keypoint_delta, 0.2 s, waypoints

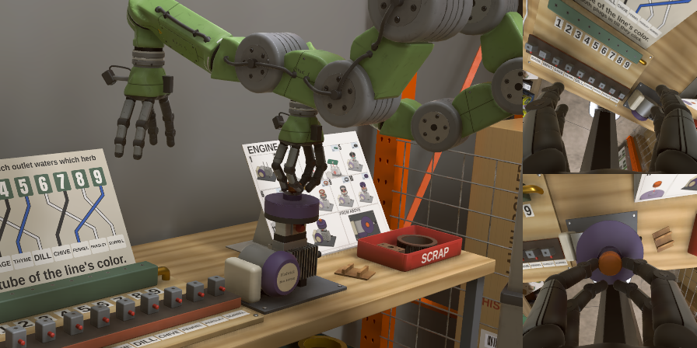R 98 403 1774, 0 100 -1, 78 1 63, 28, tips 18 -21 147, 18 22 146, -18 12 143, -18 -11 143. L -202 303 1615, 0 100 0, 31 0 95, 126, tips 18 74 147, 18 -74 147, -18 -74 147, -18 74 147. Base. Camera 635, 1 21 98, 100 -5 0

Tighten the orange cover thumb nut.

R491500496506500527495499475t500513495i500479493m500491496r500510496 L500500500 B500500500
